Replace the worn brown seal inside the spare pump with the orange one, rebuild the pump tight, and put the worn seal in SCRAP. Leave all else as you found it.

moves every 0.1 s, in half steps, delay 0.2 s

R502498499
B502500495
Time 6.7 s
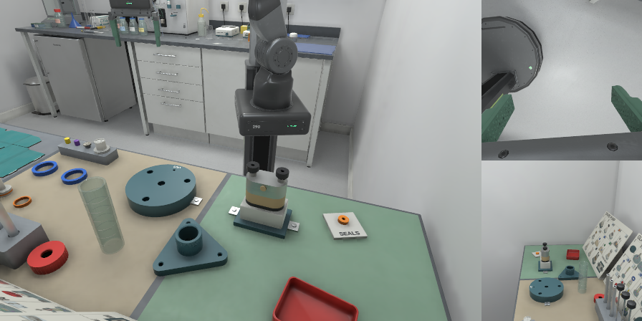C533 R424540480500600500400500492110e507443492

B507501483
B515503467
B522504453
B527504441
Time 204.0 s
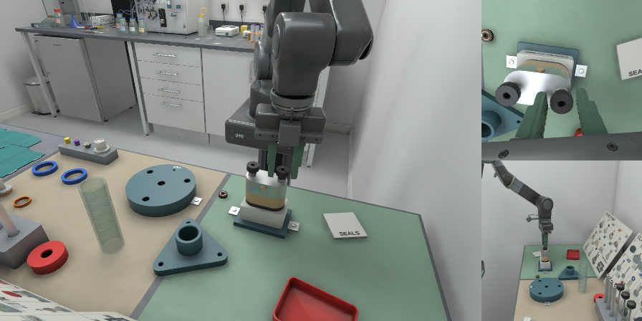C533 R523573356500600501599500488032e534452423

hold
hold
R500500503500508500500
R500500503500546500500
R500500503500588500500
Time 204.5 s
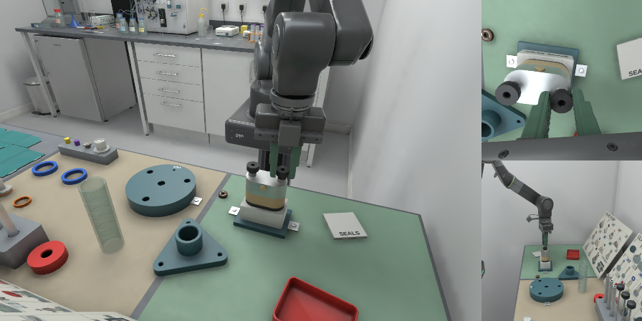C533 R523573356500600501599500488024e534452423

R500500503498608501500
R500500503498612501500
R500500503500612500500
R500500503500612500500
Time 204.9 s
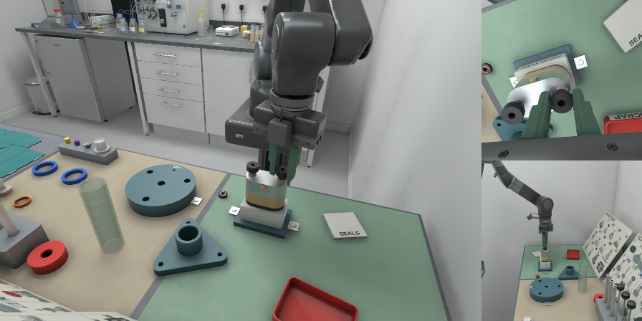C533 R523573356500600500572500431024e534452423

R500500503498612501500
R500500503500612500500
R500500503500612500500
R500500503498614501500
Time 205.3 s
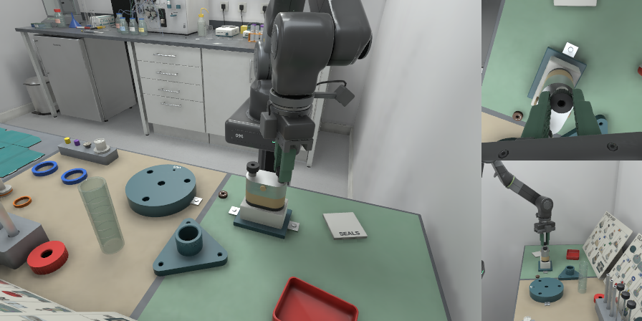C533 R523574356500600500497500400024e534452423

R500500503500614500500
R500500503500612500500
R498500501498612501500
R498500501498612501500
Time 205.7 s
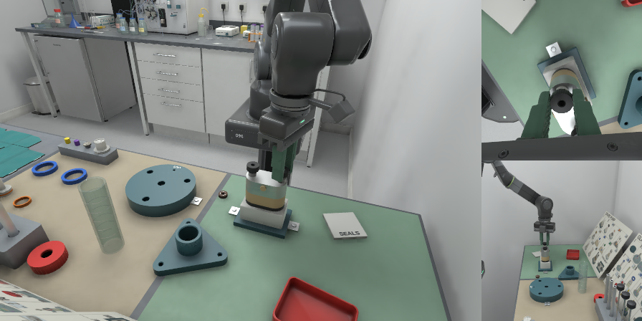C533 R523574356501600500423500436024e534452424

R498500501500612500500
R498500501500612500500
R498500501500612503500
R498500501501612502500
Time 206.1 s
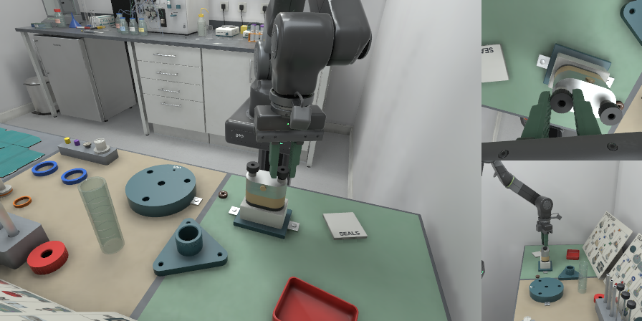C533 R523574357501600500401501514024e534452424

R498500501500612500500
R498500501500612500500
R498500501501612502500
R498500501500612503500
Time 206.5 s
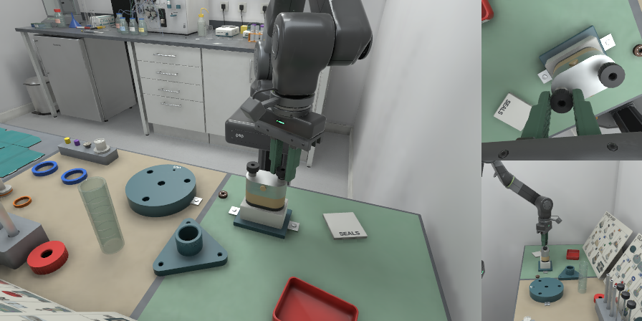C533 R524574356500600500444500583024e534452423

R498500501500612500500
R498500501500612500500
R497500503500614500500
R497500503500614500500
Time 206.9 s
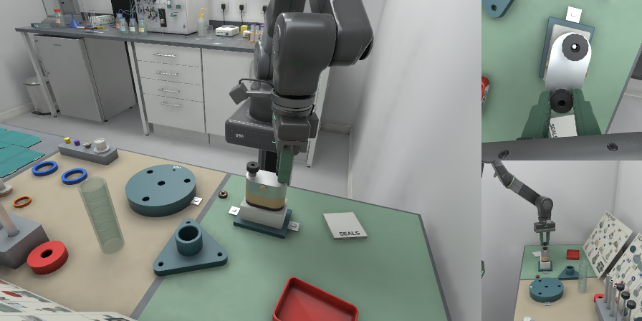C533 R524574356500600500524500597024e534452423

R498500504500612500500
R498500504500604500510
R498500504500566500509
hold
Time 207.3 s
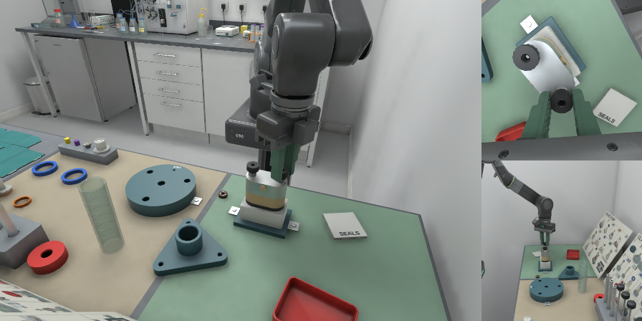C533 R524574356500600500588500547024e534452423

hold
R500498500500500500500
hold
R500498503
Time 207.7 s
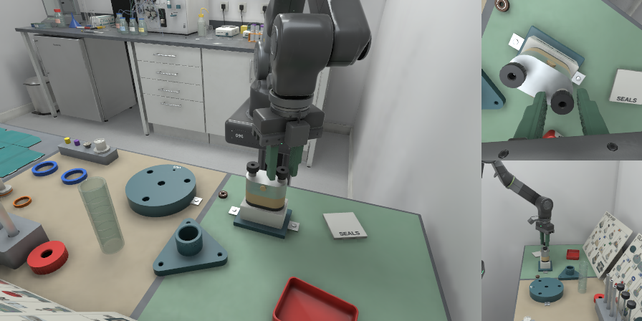C533 R523574357500600500596499529033e534452423

hold
hold
hold
hold
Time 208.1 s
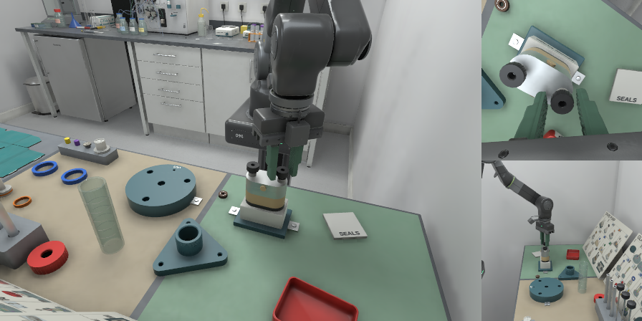C533 R523574357500600500596499529033e534452423

R500498503500454500500
R500498503500406500500
R500498500500388500500
R500500500500388500500
R500500503500388500500
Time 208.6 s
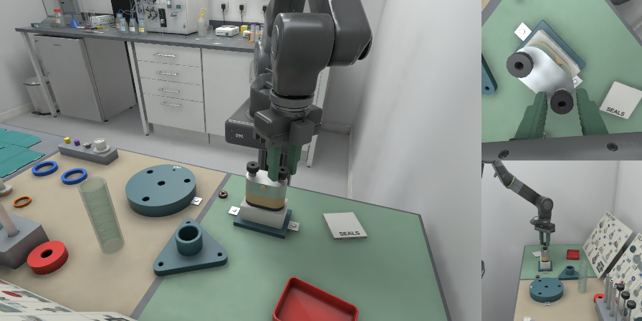C533 R523574357500600501574500567033e534452423

R500498503500388500500
R500498503500388500500
R500498503500388500500
R500498503500388500500
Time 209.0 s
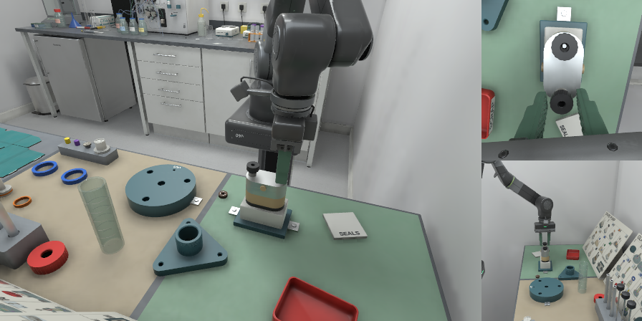C533 R523574356499600500499500600033e534452423

R498498501500388500500
R498500501502388499500
R500500503502388499500
R500498503500388500500
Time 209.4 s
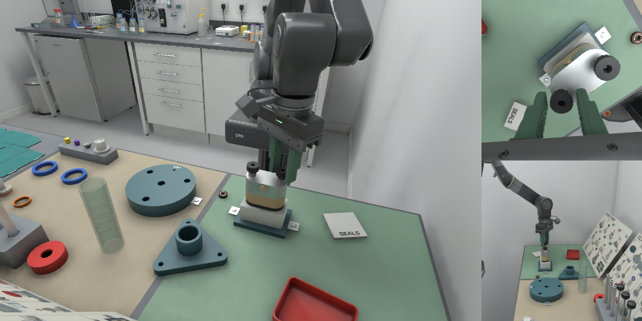C533 R523574356499600500425500566033e534452423

R500498503500388500500
R500498503500388500500
R500498500500388500500
R500498503500388500500
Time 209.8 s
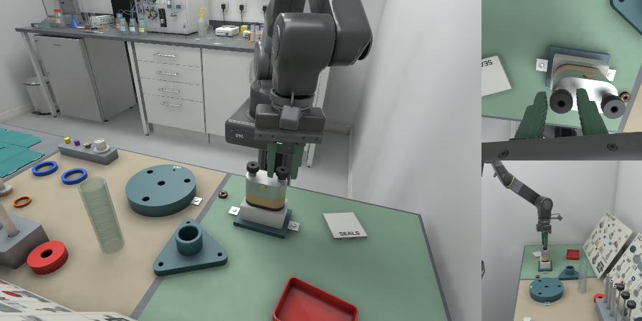C533 R523574356500600500401500489033e534452424

R500500503502388499500
R500500503502388499500
R498498501500388500500
R500498503499388498500
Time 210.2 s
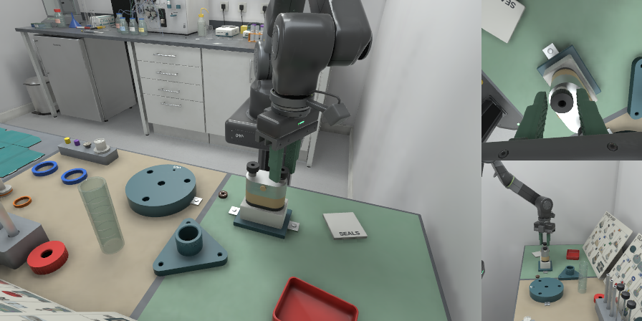C533 R523574356500600500442500419033e534452423

R500498503499388498500
R500498503500388500500
R498498501500388500500
R500500500500388500500
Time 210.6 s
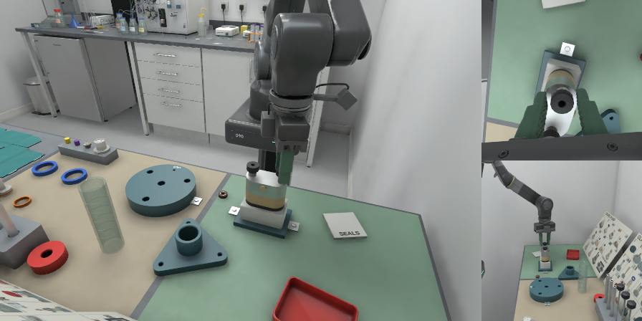C533 R523574356501600500521500402033e534452423

R500500503500388500500
R500498503500388500500
R500498503499396498500
R500498503499434498500
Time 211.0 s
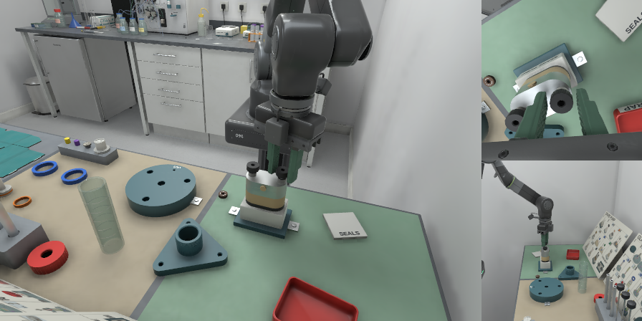C533 R523574356500600501587500450033e534452423

R500498503500476500500
hold
R498500501500500500468
hold
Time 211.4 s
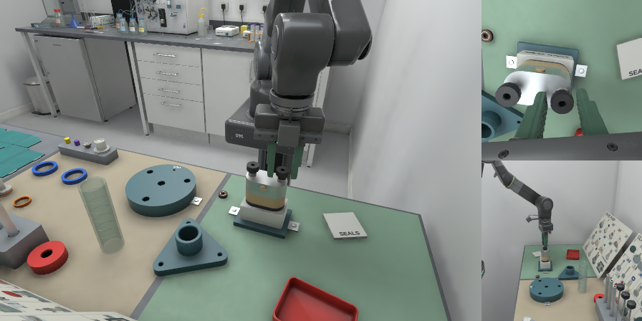C533 R523574356500600501599500488033e534452423

R500498503
hold
R500498503500508500500
R500498503500546500500
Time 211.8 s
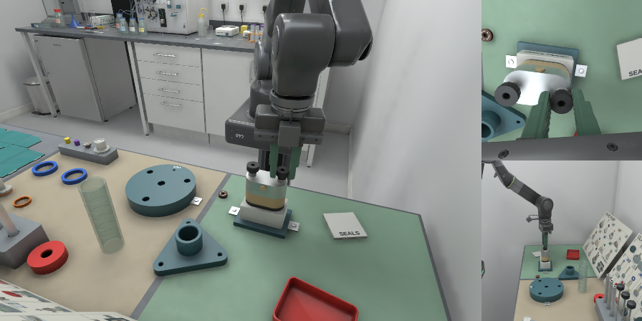C533 R523574356500600501599500488024e534452423

R500498503500588500500
R500498503500608500500
R500498503498612501500
R500498503498612501500
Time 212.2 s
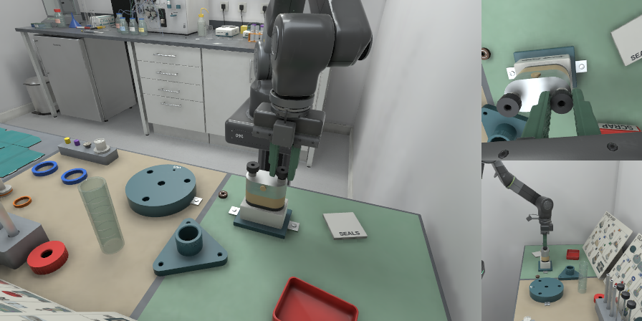C533 R523574356500600501585500447024e534452423

R500498503500612500500
R500498503500612500500
R500498503500612500500
R500498503500614500500
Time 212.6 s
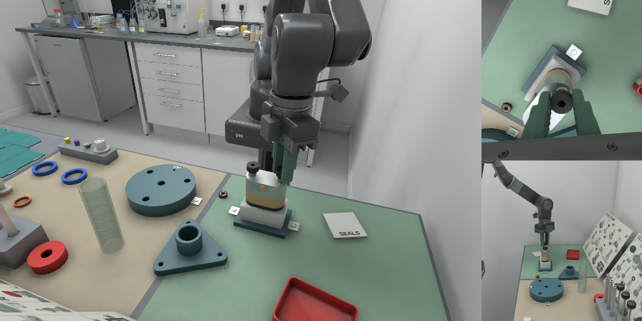C533 R523574356501600500518500402024e534452423

R500498503500614500500
R500498503500612500500
R500498503500612500500
R500498503500612500500
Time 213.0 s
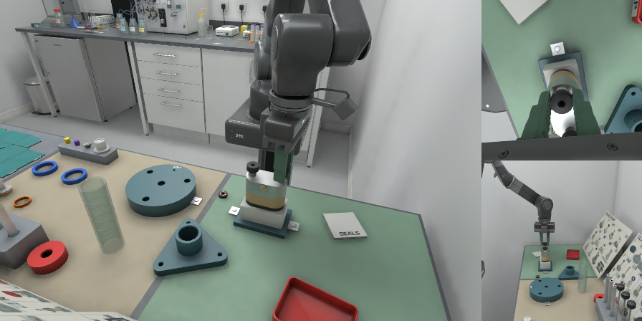C533 R523574356501600500438500421024e534452423

R498498501501612502500
R498498501501612502500
R498498501498612501500
R498498501498612501500
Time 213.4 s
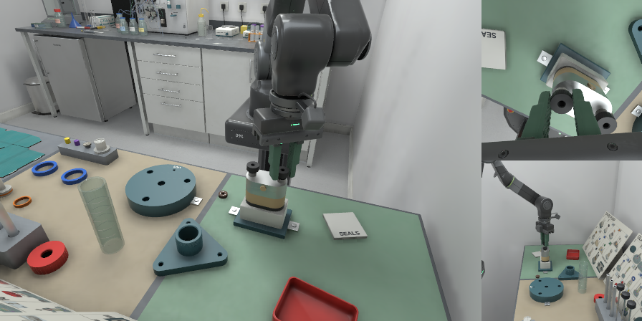C533 R523574356500600500400500493024e534452423

R498498501498612501500
R498498501500612500500
R498498501500612500500
R498498501501612502500
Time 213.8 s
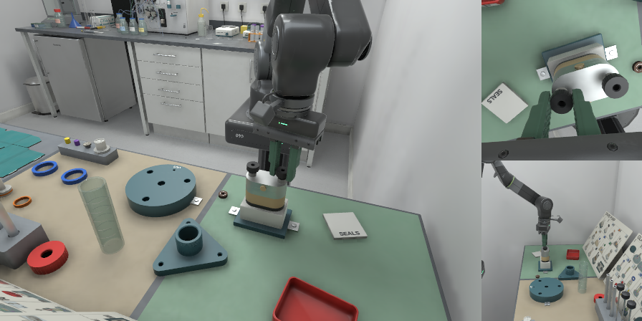C533 R523574356500600500428500569024e534452423

R498498501501612502500
R498498501500612500500
R500498503500614500500
R500498503501614502500
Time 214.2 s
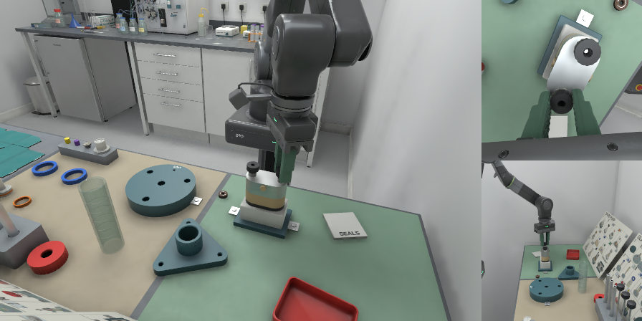C533 R524574356500600500503500600024e534452423

R500498503501612502500
R500498503500612500500
R500498503498604501510
R500498503498566501509
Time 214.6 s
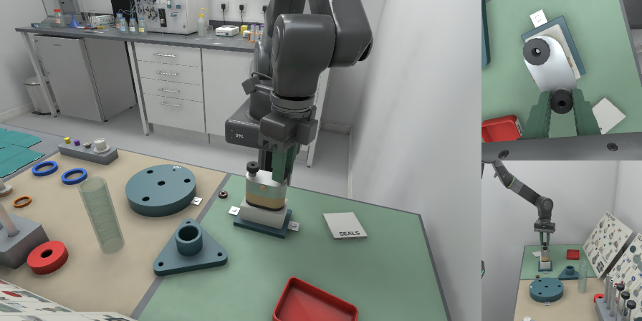C533 R523574356500600501577500564024e534452423

R500498503500524500500
hold
hold
hold
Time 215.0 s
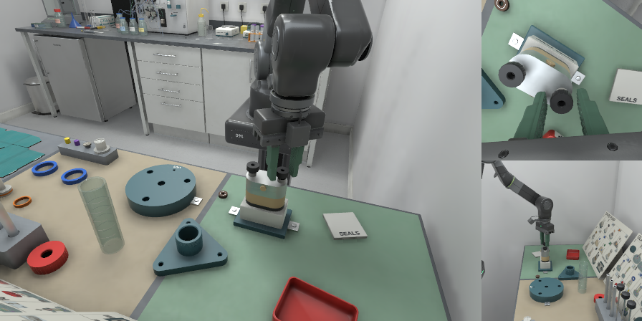C533 R524574356500600501596500529033e534452423

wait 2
R498498501500454500500
R498498501500408500500
R500500503500390500500
R500500503500388500500
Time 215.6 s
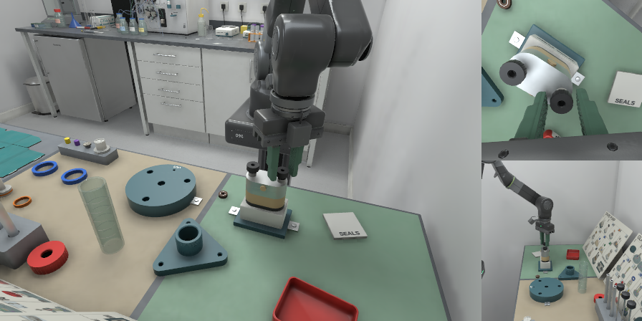C533 R523574356500600501586500551033e534452423

R500498503500386500500
R500498503500388500500
R500498503500388500500
R498498501502388499500
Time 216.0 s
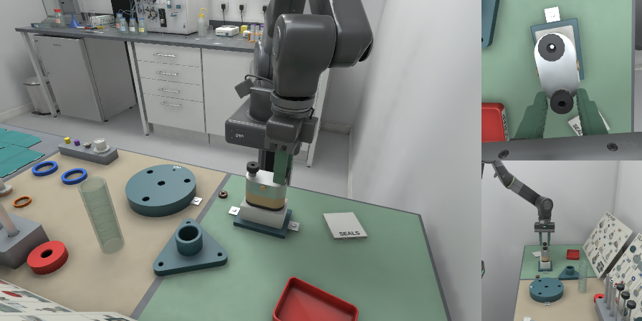C533 R523574356499600500520500598033e534452423

R498498501502388499500
R498500501500388500500
R500498503500388500500
R500498503500388500500
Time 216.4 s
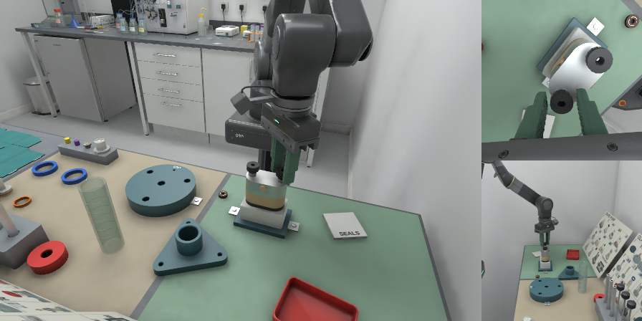C533 R523574356500600500441500581033e534452423

R500498503500388500500
R500498503502388499500
R501498502502388499500
R500500500500388500500
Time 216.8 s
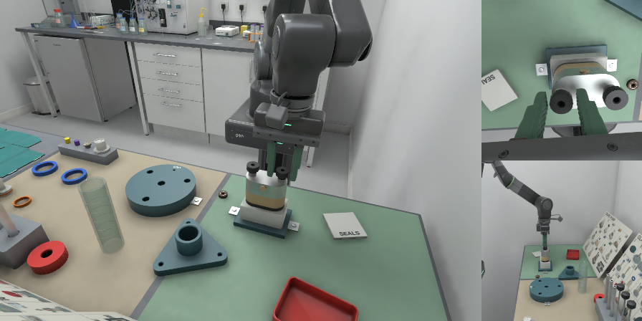C533 R523574356500600500401500510033e534452423

R500500503500388500500
R500498503500388500500
R500498503499388498500
R500498503499388498500
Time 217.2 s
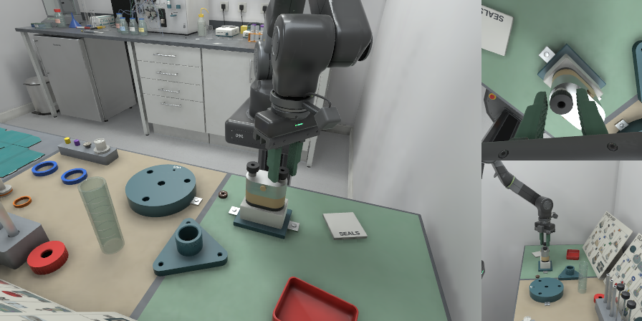C533 R523574356500600500426500433033e534452423

R500498503500388500500
R498498501500388500500
R498500501500388500500
R500500503500388500500
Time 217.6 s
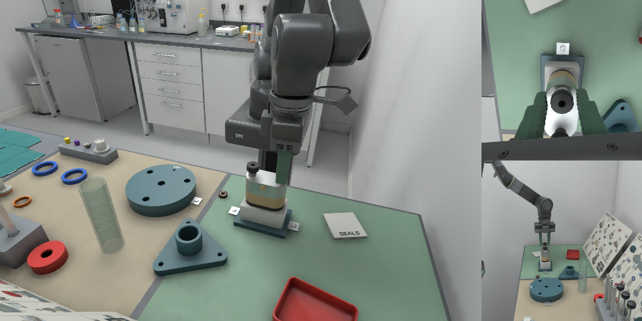C533 R524574356500600500500500400033e534452423

R500498503500386500500
R500498503500386500500
R500498503500388500500
R500500503500396500500
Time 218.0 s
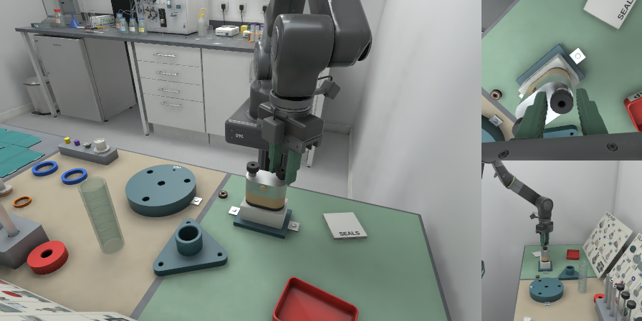C533 R523574356500600500575500434033e534452423

R500498503500434500500
hold
hold
R498500501499500498468
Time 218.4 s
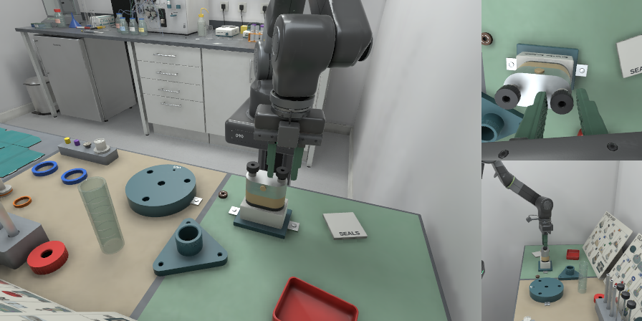C533 R523574357500600501599500488033e534452423

hold
hold
hold
hold
